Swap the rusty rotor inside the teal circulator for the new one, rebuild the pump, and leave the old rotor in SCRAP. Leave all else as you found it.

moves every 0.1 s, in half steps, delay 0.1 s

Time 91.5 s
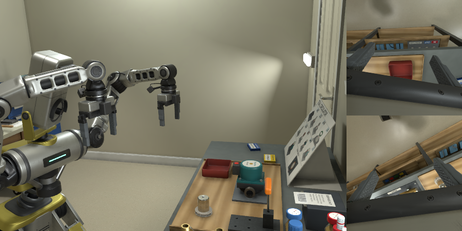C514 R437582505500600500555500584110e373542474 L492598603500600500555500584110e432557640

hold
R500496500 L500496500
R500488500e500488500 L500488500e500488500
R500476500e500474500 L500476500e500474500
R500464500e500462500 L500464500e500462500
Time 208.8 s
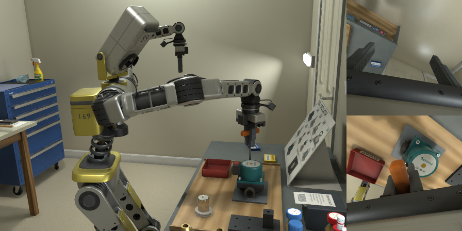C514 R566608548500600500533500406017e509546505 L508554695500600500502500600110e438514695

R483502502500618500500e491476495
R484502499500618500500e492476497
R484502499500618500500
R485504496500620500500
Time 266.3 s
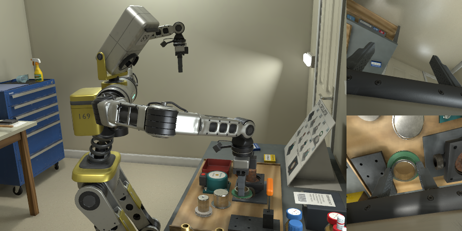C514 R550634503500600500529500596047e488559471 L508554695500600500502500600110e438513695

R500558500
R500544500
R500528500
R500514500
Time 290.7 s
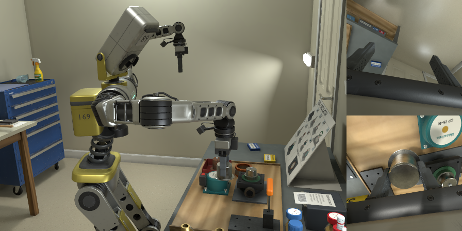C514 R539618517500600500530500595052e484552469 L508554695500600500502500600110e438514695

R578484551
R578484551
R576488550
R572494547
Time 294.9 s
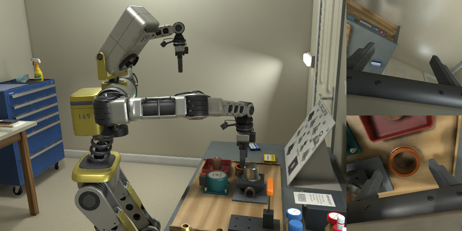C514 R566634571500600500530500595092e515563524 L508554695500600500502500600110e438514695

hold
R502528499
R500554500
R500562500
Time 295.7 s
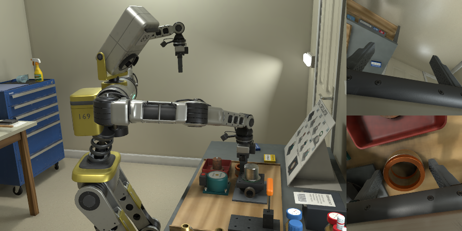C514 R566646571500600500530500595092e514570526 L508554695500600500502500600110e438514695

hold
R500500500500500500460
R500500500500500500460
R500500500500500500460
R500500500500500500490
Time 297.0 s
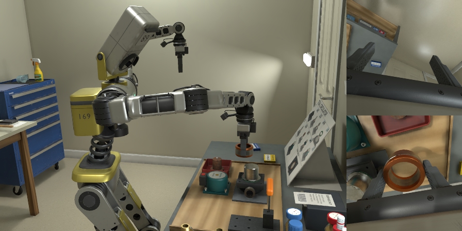C514 R566621568500600500530500595072e514557521 L509554695500600500502500600110e438514695

R498470414
R496480406
R496482406
R497484408
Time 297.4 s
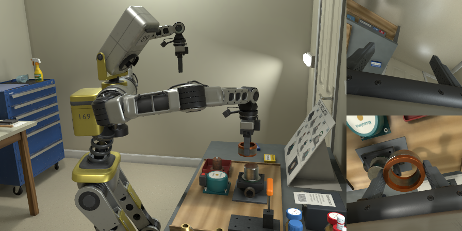C514 R566615550500600500530500595072e511552507 L509554695500600500502500600110e438514695

R495492413
R497512439
R498530468
R499526489
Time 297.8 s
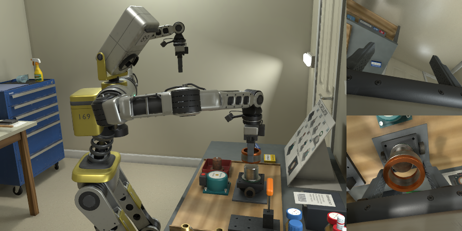C514 R565616535500600500530500595072e506552495 L508554694500600500502500600110e438514695

hold
hold
hold
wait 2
R500518500
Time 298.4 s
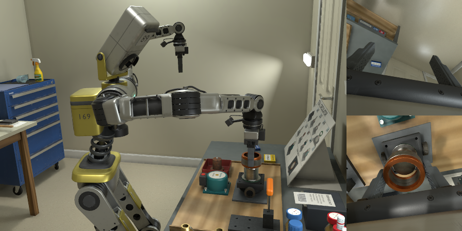C514 R565619534500600500530500595072e506553494 L509554695500600500502500600110e438514695

R500540500
R498552501
R500546500
R500532500
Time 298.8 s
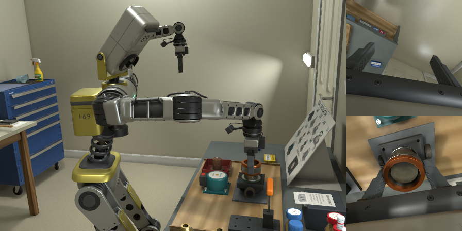C514 R565628534500600500530500595072e506557495 L509554695500600500502500600110e438514695

R500516500
R499506503
hold
hold
R500500500
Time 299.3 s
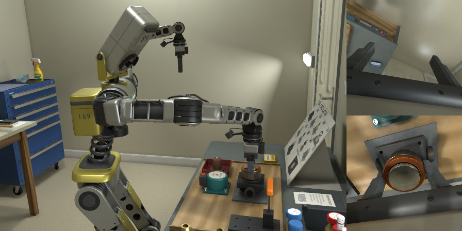C514 R565631534500600500530500595072e507559495 L508554695500600500502500600110e438514695

R500502500500500500528
hold
hold
hold
R500494500
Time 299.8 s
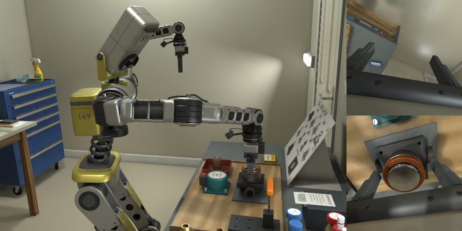C514 R565631534500600500530500595100e507560495 L508554695500600500502500600110e438514695

R500466500
R496436500e492460493
R477430507
R455444513
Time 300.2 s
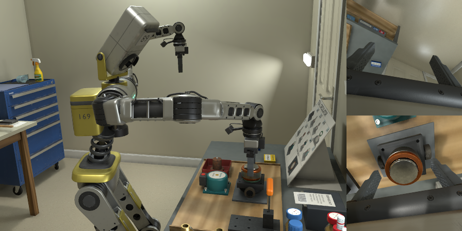C514 R565625534500600500530500595100e506556495 L509554695500600500502500600110e438514695

R432472520
R417496525
R409508527
R412514525
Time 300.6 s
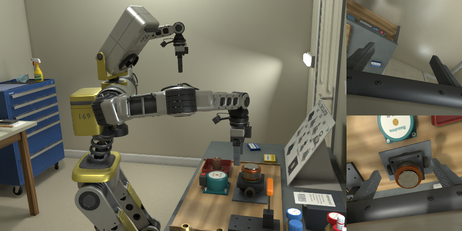C514 R551618538500600500530500595100e501550488 L508554695500600500502500600110e438514695

R428534522
R448554517
R472558507
R490548503e507518505
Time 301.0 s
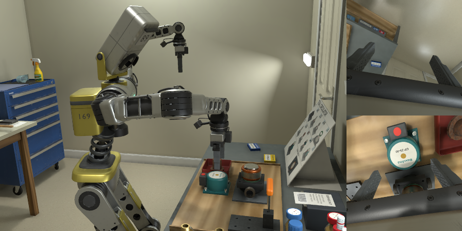C514 R536624543500600500530500595100e499552484 L508554695500600500502500600110e438514695

R500528500e504506505
hold
hold
R500500500
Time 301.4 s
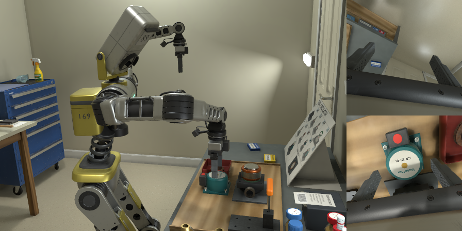C514 R535631543500600500530500595100e500554484 L508554695500600500502500600110e438513695

R500504500
R500518500
R500536500
R500548500
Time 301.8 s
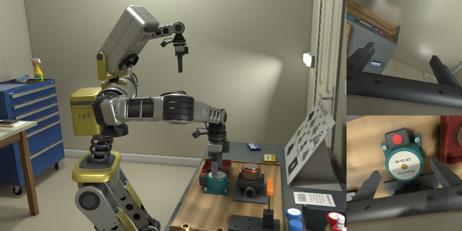C514 R535632543500600500530500595100e500555485 L508554695500600500502500600110e438514695

R500550500
R501542502
R501532502
R498516501
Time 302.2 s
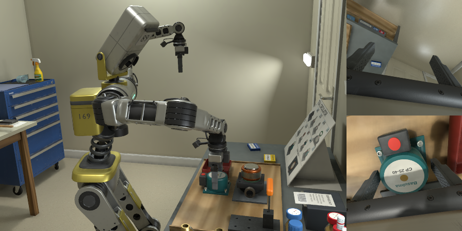C514 R535643543500600500530500595100e501560486 L508554695500600500502500600110e438514695

R499504498
hold
hold
R500500500500498500460
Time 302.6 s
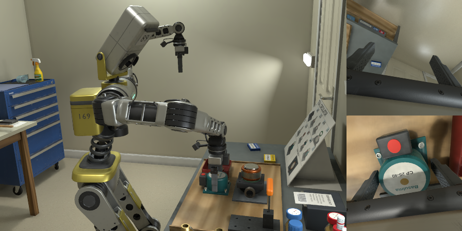C514 R535644543500600500530500595100e501561486 L508554695500600500502500600110e438514695

R500500500500500500460
R500500500500500500460
R500500500500500500490
R500496500500500500490
R500474500500500500490
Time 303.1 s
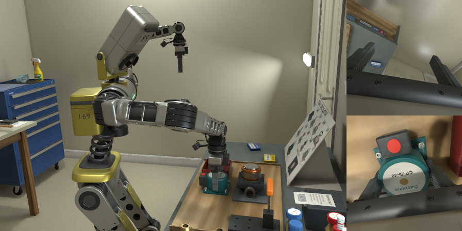C514 R535644543500600500529500596081e501561486 L508554695500600500502500600110e438514695

R501446502
R501424502
R500414500e486454489
R500412500
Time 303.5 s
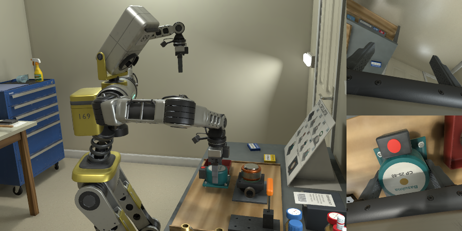C514 R535635543500600500529500596081e500556485 L508554695500600500502500600110e438514695

R504414500
R523420493500500500500
R547432486
R574454477
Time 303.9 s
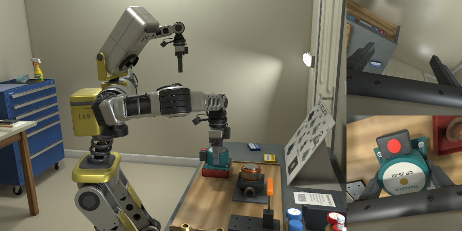C514 R537617542500600500529500596081e498548484 L508554695500600500502500600110e438514695

R591476473
R599488469e527504538
R593496472e530506543
R568516480
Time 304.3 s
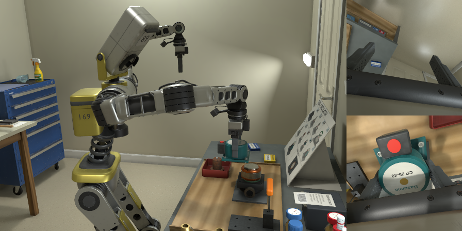C514 R555611537499600500529500596081e501548489 L509554695500600500502500600110e438514695

R541536489
R517530494
R504512498
hold
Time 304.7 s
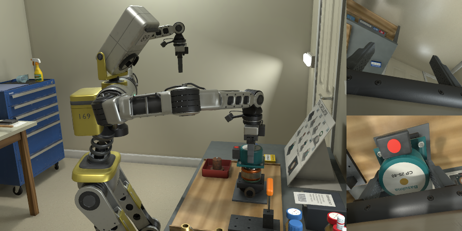C514 R565616534500600500529500596081e505551494 L509554695500600500502500600110e438514695

R500498500
hold
R500500500
R500514500
R500530500500498500500
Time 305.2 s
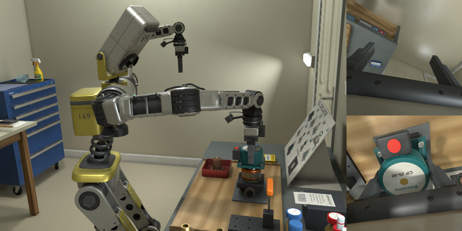C514 R565616534500600500529500596081e505551494 L508554695500600500502500600110e438514695

R500542500
R498544501
R498540501
R500532500
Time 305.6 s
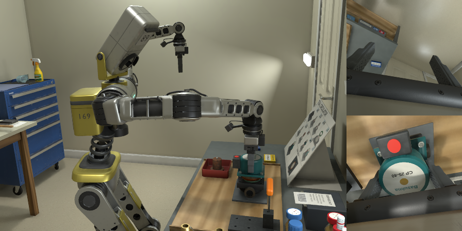C514 R565625534500600500529500596081e506555494 L509554695500600500502500600110e438514695

R500522500
R500512500
R501508502
R501508502
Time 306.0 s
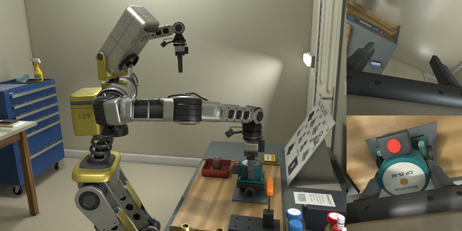C514 R565630534500600500529500596081e507558495 L509554695500600500502500600110e438514695

R500506500
hold
hold
hold
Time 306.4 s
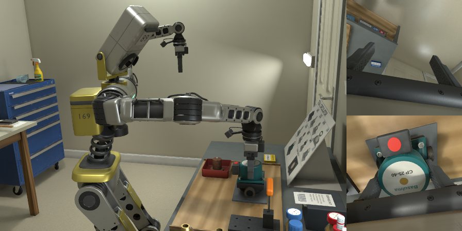C514 R565630534500600499528501596081e507558495 L508554695500600500502500600110e438513695

R502506499500502500519
hold
R500504500500500500500
hold
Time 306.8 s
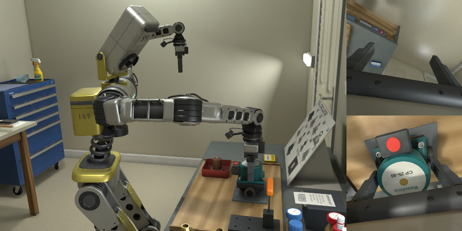C514 R565631534500600500529500596100e507559495 L508554695500600500502500600110e438514695

hold
hold
hold
hold
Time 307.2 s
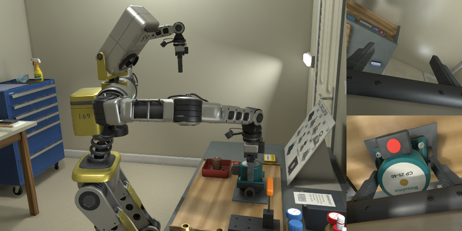C514 R565631534500600500529500596100e507559495 L508554695500600500502500600110e438514695

hold
hold
hold
hold
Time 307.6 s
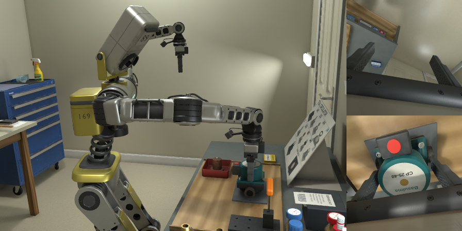C514 R565631534500600500529500596100e507559495 L508554695500600500502500600110e438514695

hold
hold
hold
hold
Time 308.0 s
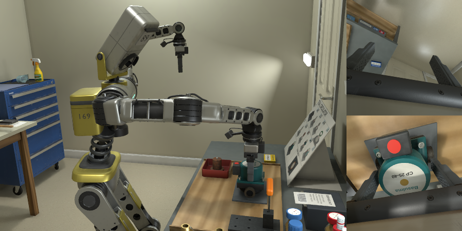C514 R565631534500600500529500596100e507559495 L508554695500600500502500600110e438513695

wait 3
R500482500
R500460500
R500442500
R500436500500504500500
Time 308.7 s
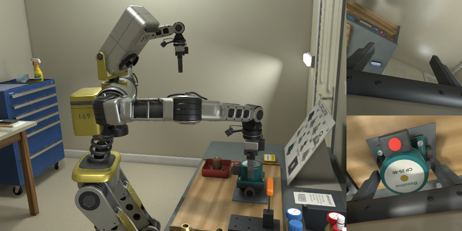C514 R565628534500600500529500596100e506557495 L509554695500600500502500600110e438513695

R501436497500520500500
R501436493500538500500e493464499
R498430470500554500500e485460487
R497426439500564500500e478464473
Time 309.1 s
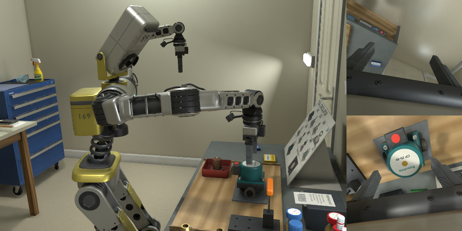C514 R565613533500600500542500591100e505550494 L508554695500600500502500600110e438514695

R497446408501568502500e469476460
R497476390501568502500
R498494383500566500500
R497498381500566500500
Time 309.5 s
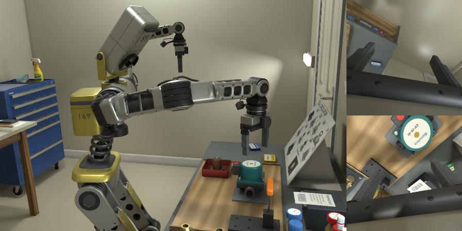C514 R564602516500600500580500561100e499545486 L508554695500600500502500600110e438514695

R497498381500566500500
R498500383498568501500
R497502390498568501500
R495504400498564501500
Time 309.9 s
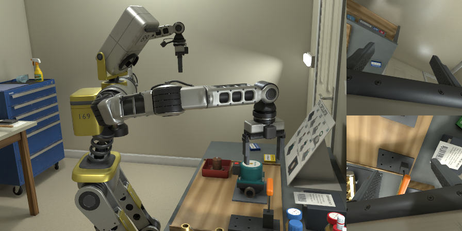C514 R564602491500600501599500515100e493547478 L508554695500600500502500600110e438514695

R498508428500554500500
R499512456500542500500
R500508482499524498500
hold
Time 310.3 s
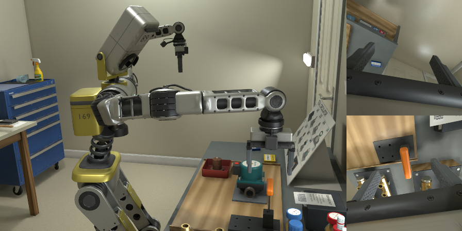C514 R563603474500600501597501474100e491549476 L508554695500600500502500600110e438514695

hold
R500500500498500501500
hold
R502504499500500500460
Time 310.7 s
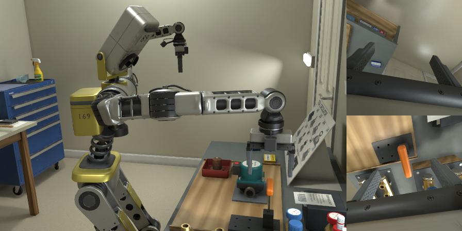C514 R563604474500600500596500470100e491549476 L508554695500600500502500600110e438514695

R503520496504500500460
R502540495507498501460
R502556495505498502481e505522502
R501562497e505520502
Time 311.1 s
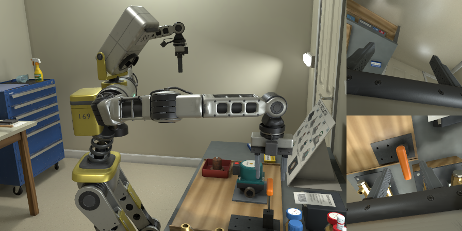C514 R563607473500600502595501470058e492551476 L508554695500600500502500600110e438514695

R501562502502500499500
R499560503
R499552503
R499538503
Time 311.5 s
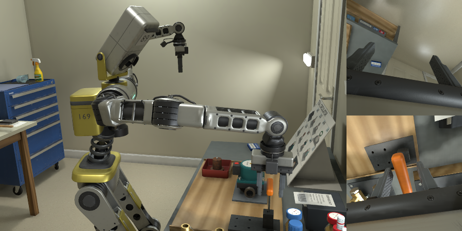C514 R564621473500600504596502471048e493556476 L508554695500600500502500600110e438514695

R501520502
hold
hold
hold
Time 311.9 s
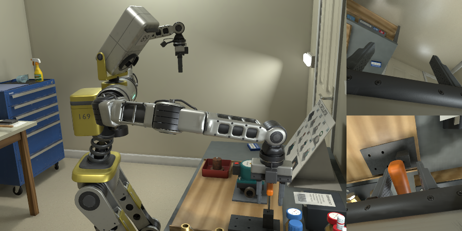C514 R564626473500600504596501471048e493559476 L508554695500600500502500600110e438514695

R500500500500500500460
R500500500500500500460
R500500500500500500466
hold
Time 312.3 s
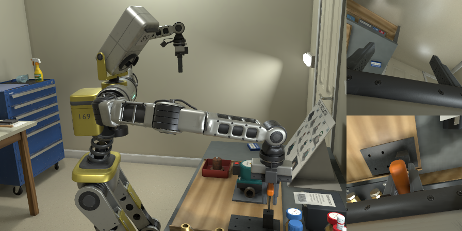C514 R564626473500600504596501471017e493559476 L508554695500600500502500600110e438514695

R498486501498500501500
R498464501496500500500
R498442501
R499432503496500500500
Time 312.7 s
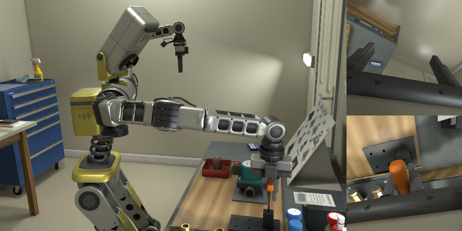C514 R563621473500600502596501471017e492557476 L509554695500600500502500600110e438514695

R501434506496486500500
R499442512497460499500
R493456532500434500500
R487470564500416500500
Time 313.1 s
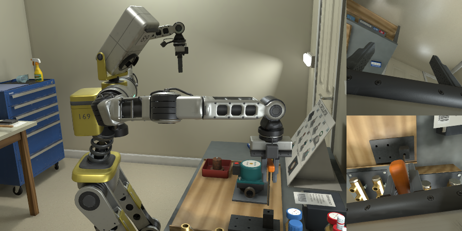C514 R563608475500600500600500490017e491551475 L508554695500600500502500600110e438514695

R484482590500406500500e493480499
R482490600500404500500
R481498603501406502500
R481500603501406502500
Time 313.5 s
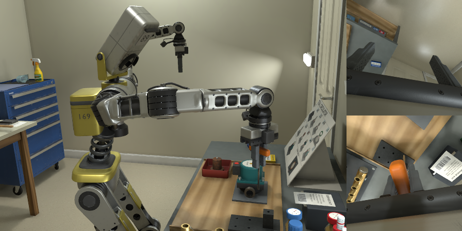C514 R560605494500600500583500555017e490547475 L508554695500600500502500600110e438514695

R480500601501406502500
R480498601500406500500
R480502596500404500500e521494525
R483510588500404500500e522496527
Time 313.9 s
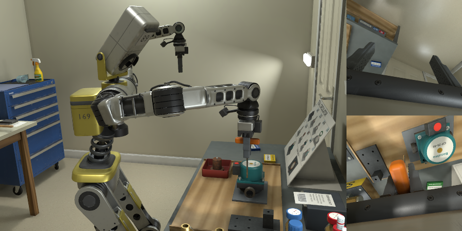C514 R556605516500600499528501596017e493547479 L508554695500600500502500600110e438514695

R488518566501414502500e520504522
R493524537501430502500e512512510
R498520514502452499500e505512502
R499510503502478499500e502508499
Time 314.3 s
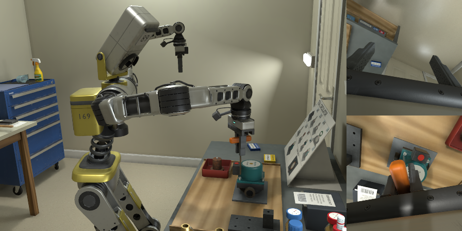C514 R553609528500600499470500595017e497548483 L508554695500600500502500600110e438513695

hold
hold
hold
R500506500
R500512500
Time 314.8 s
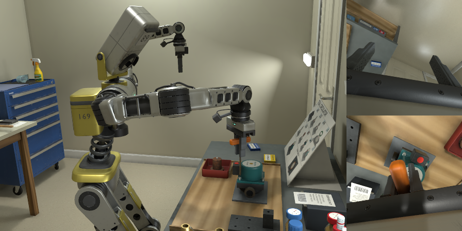C514 R553610528500600500465500594017e497549483 L508554695500600500502500600110e438514695

R500514500
R500512500
hold
hold
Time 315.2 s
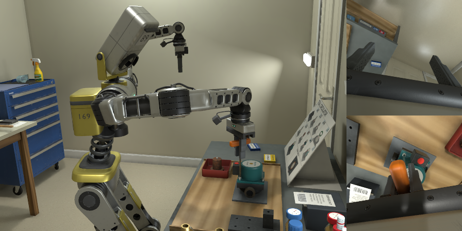C514 R553611528500600500465500594017e497549483 L508554695500600500502500600110e438514695

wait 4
R502506499
R504504498
hold
R501504502
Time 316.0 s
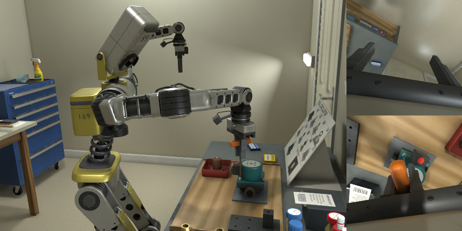C514 R553611528500600500465500594017e498550483 L508554695500600500502500600110e438514695

hold
R499504503
R496504502
hold
